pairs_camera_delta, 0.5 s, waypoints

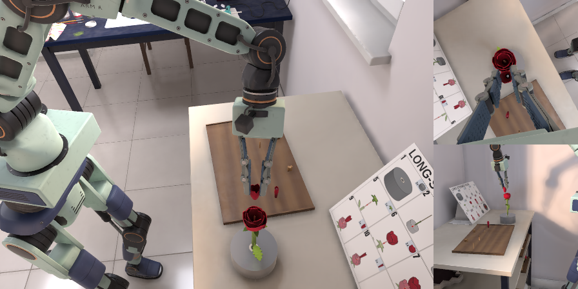R 82 84 675, 1 91 42, -99 -6 16, 19. Base. Camera 1629, -8 -68 -73

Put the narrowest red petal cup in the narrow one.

position x=-1 y=+12 z=-9 rotation rx=-0.1 ry=+0.0 rz=-0.1 grip=-6 | base forward=+0 left=+0 turn_left=+0.0
